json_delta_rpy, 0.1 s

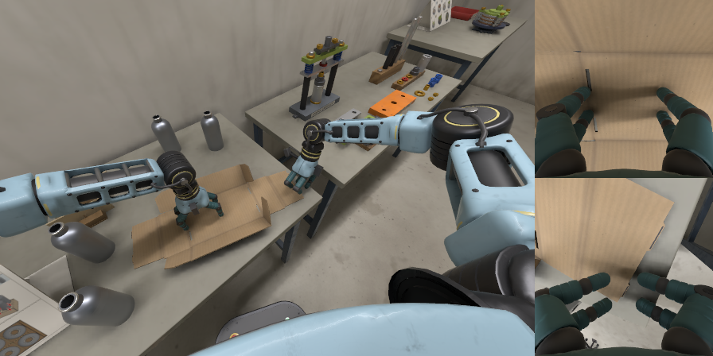R 468 -235 3, -21 25 -94, 50 -80 -33, 29, tips 19 -22 109, 19 23 109, -19 22 109, -19 -23 109. L 455 93 16, 1 1 -100, 15 -99 0, 86, tips 19 51 131, 19 -52 131, -19 -52 131, -19 56 131. Base. Camera 121 -23 573, 59 -17 -79, -28 -96 0

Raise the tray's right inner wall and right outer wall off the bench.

{"right": {"grip": 0.25}, "left": {"grip": 0.76, "thumb": {"thumb_x": 0.9, "thumb_y": 0.2, "thumb_z": -0.4}, "ring": {"ring_x": 0.0, "ring_y": -1.0, "ring_z": 0.0}}}
